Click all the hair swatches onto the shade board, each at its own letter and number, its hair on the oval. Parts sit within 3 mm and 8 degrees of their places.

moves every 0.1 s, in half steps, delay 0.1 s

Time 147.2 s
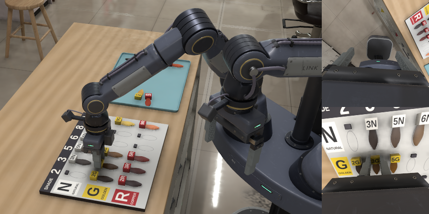C536 R466721476500600500519500598023e529618488 L545652413500600500441500581110e622596425

hold
hold
hold
hold
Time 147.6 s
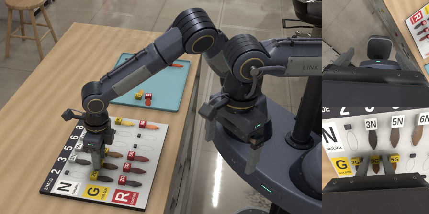C536 R466721477500600500519500598036e530617489 L545652413500600500441500581110e622596425

hold
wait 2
R502488501
R503476503
R504472512500506500500
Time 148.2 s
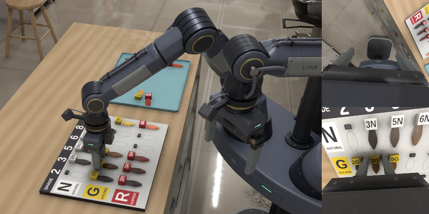C536 R466719477500600500519500598036e530616489 L545652413500600500441500581110e622596425

R505474523500514500500
R508476547500526500500
R510478571500540500500
R514478596500554500500
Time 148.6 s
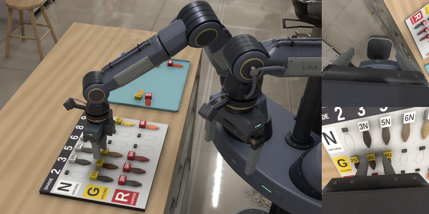C536 R467714484500600500533500594036e533612493 L545652413500600500441500581110e622596425

R517482613500564500500e512478527
R519488625500570500500
R520492629500574500500
R518496630500574500500
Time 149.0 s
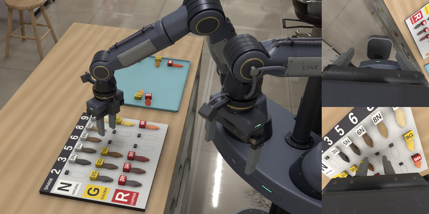C536 R470711508500600500573500568036e535607501 L545652413500600500441500581110e622596425

R519498631500574500500
R519498631500574500500
R520498629503572499500
R519498631503574499500e465514522
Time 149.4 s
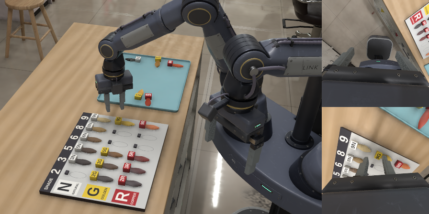C536 R474710536500600499598500520036e531607508 L545652413500600500441500581110e622596425

R519500627500572500500e459518527
R519500627500572500500
R520498629502572501500
R519498631502574501500
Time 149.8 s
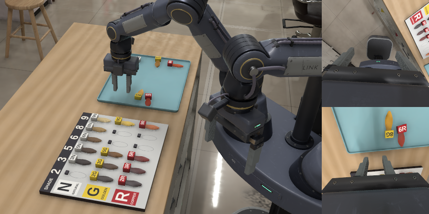C536 R478711563500600499594499466036e522611516 L544652413500600500441500581110e622596425

R518498628500574500500
R520498629500574500500
R519500627502572501500
R520502629502572501500
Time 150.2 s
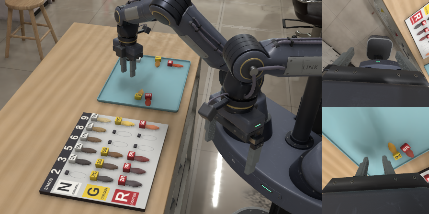C536 R482710591500600499562499422036e511619529 L544652413500600500441500581110e622596425

R519506627500570500500
R519510625502572501500e461568586
R519514620502570501500e469570587
R518514605502560501500e481562582
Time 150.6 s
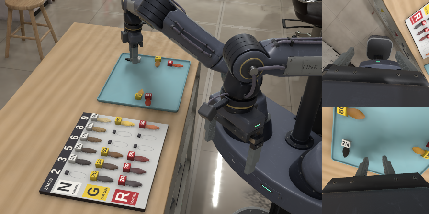C536 R485712617501600500514500401036e503633547 L544652413500600500441500581110e622596425

R516514585501548503500e493550571
R511512556501532503500
R508508534500520500500
R506502515
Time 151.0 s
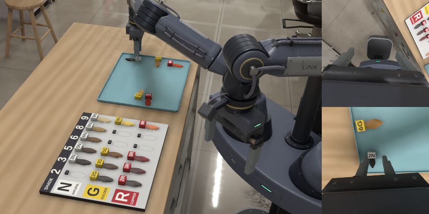C536 R488716633500600500483500401036e502641559 L544652413500600500441500581110e622596425

R503500503502502501500
hold
hold
hold
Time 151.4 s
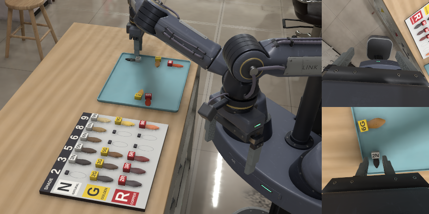C536 R488716635500600500481500402036e502642559 L544652413500600500441500581110e622596425

hold
hold
R503496499
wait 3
R503514499
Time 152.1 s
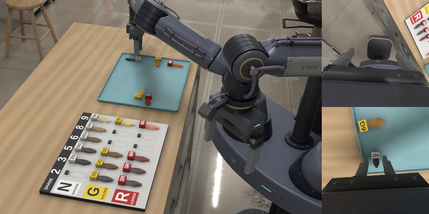C536 R488716634500600500481500402036e502641559 L544652413500600500441500581110e622596425

R503530499
R504534499
R504530501
R502522501
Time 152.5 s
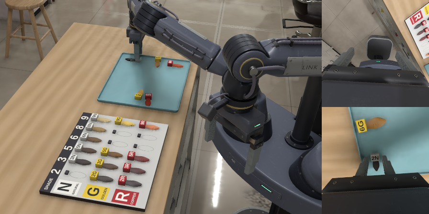C536 R488722634500600500481500402036e501644560 L544652413500600500441500581110e622596425

R503514499
R503506499
hold
hold
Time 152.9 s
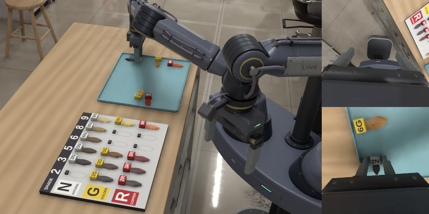C536 R488725634500600500481500402036e500645560 L544652413500600500441500581110e622596425

R502496501500500500464
hold
hold
hold
hold
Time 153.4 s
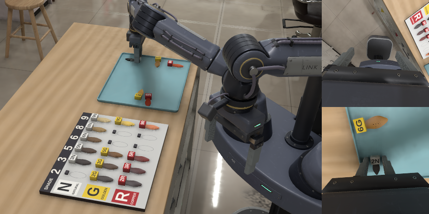C536 R488725634500600500481500402024e500645560 L544652413500600500441500581110e622596425

hold
hold
hold
R503482499
R503464497
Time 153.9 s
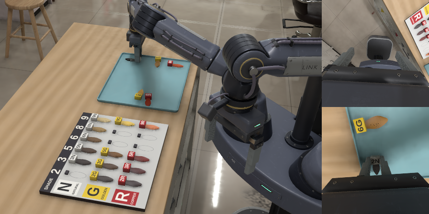C536 R488724634500600500481500402023e501645560 L544652413500600500441500581110e622596425

R499456489500496500500
R496460475500488500500
R490462454500474500500e501468458
R485464432499462502500e503460442
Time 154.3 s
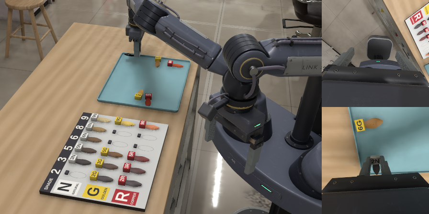C536 R487715629500600500490500400023e502638554 L544652413500600500441500581110e622596425

R479470406500450500500
R474474388500442500500
R470482380498436499500
R468488373498432499500
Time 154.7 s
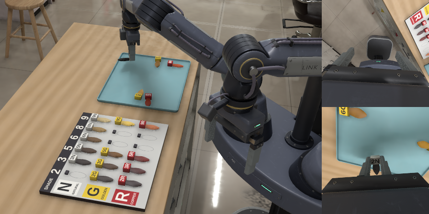C536 R480710607500600500532500405023e506626537 L544652413500600500441500581110e622596425

R471492379501434498500
R470496374500432500500e532464424
R470498376498434499500
R470498376498434499500
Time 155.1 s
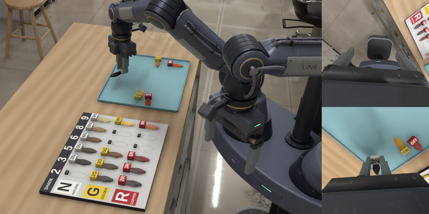C536 R474709581500600500573500432023e513618521 L544652413500600500441500581110e622596425

R468498373500432500500
R470498374500432500500
R468498373500432500500
R468498373498432499500
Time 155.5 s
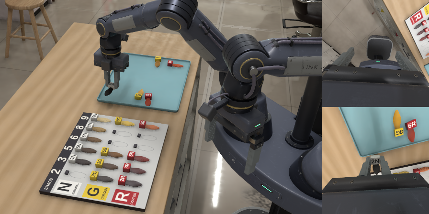C536 R466709553500600501597500477023e520613510 L544652413500600500441500581110e622596425

R469498378498434499500e518502460
R469498378498434499500
R470498376499434502500
R470498376499434502500
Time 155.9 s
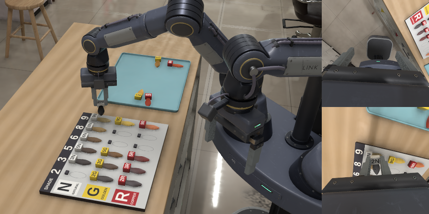C536 R459709527500600500597500525023e524614502 L544652413500600500441500581110e622596425

R468500373500432500500
R468500373498432499500
R468498375498432499500
R470498376497432501500e487534464
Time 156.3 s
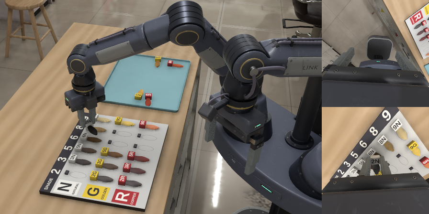C536 R452709500501600500572499569023e523618496 L544652413500600500441500581110e622596425

R470504380499434502500
R471510385499438502500
R474516401500448500500
R482522422498458499500
